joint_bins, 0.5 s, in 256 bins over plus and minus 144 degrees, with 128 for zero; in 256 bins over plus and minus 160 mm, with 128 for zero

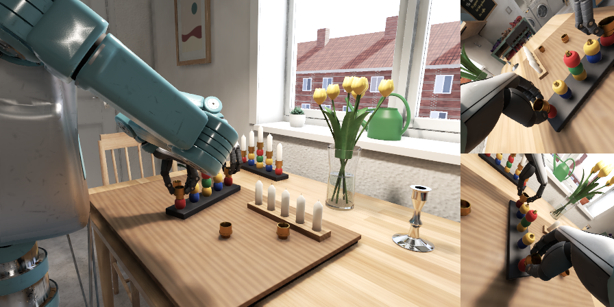R joints 59 12 -89 114 17 -113 109, 383 -15 98, 0 1 -100, 94 -34 0, 22, tips 16 28 124, 24 64 125, 7 65 125. L joints 77 6 -80 30 110 -62 -74, 604 55 97, 0 -1 -100, -9 100 -1, 22, tips 14 -29 124, 24 -66 125, 6 -65 125. Torso joints 303. Base. Camera 19 -706 374, 60 77 -23, 79 -62 0

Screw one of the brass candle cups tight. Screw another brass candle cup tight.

130 131 126 131 128 133 123 65 130 118 130 129 132 129 128 132 129 128 133 126 140 124 136 143 65 126 142 132 129 121 130 128 120 131 128 128 128 128
